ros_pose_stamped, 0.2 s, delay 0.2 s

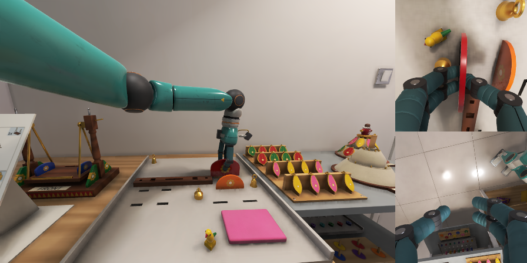R 363 -407 328, 1 1 -100, -65 76 0, 29, tips 0 -24 145, 12 23 146, -12 23 147. L 557 319 65, -7 5 -100, -65 -76 0, 0, tips 0 10 145, 12 -8 146, -12 -8 146. Base. Head 46 11. Camera 173 67 284, 68 70 -20, 72 -70 0
right_pose: {position: {x: 0.3629, y: -0.4069, z: 0.3276}, orientation: {x: -0.345, y: 0.938, z: 0.004, w: 0.008}}
right_gripper: {position: 0.0294}
right_thumb: {thumb_x: 0.0000, thumb_y: -0.0237, thumb_z: 0.1453}
right_index: {index_x: 0.0115, index_y: 0.0227, index_z: 0.1463}
right_middle: {middle_x: -0.0115, middle_y: 0.0229, middle_z: 0.1467}
left_pose: {position: {x: 0.5567, y: 0.3186, z: 0.0649}, orientation: {x: -0.936, y: 0.348, z: 0.041, w: 0.013}}
left_gripper: {position: 0.0000}
left_thumb: {thumb_x: 0.0000, thumb_y: 0.0095, thumb_z: 0.1450}
left_index: {index_x: 0.0115, index_y: -0.0077, index_z: 0.1464}
left_middle: {middle_x: -0.0115, middle_y: -0.0076, middle_z: 0.1463}
base: {forward: 0.0000, left: 0.0000, turn_left: 0.000}
head: {pan: 0.798, tilt: 0.200}

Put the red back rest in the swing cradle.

right_pose: {position: {x: 0.3625, y: -0.4069, z: 0.3274}, orientation: {x: -0.345, y: 0.938, z: 0.004, w: 0.008}}
right_gripper: {position: 0.0298}
right_thumb: {thumb_x: 0.0000, thumb_y: -0.0239, thumb_z: 0.1456}
right_index: {index_x: 0.0115, index_y: 0.0230, index_z: 0.1464}
right_middle: {middle_x: -0.0115, middle_y: 0.0233, middle_z: 0.1468}
left_pose: {position: {x: 0.5461, y: 0.3334, z: 0.1170}, orientation: {x: -0.981, y: 0.187, z: 0.038, w: 0.018}}
left_thumb: {thumb_x: 0.0000, thumb_y: -0.0123, thumb_z: 0.1328}
left_index: {index_x: 0.0115, index_y: 0.0101, index_z: 0.1376}
left_middle: {middle_x: -0.0115, middle_y: 0.0102, middle_z: 0.1375}
base: {forward: 0.0001, left: 0.0000, turn_left: 0.000}
head: {pan: 0.796, tilt: 0.200}
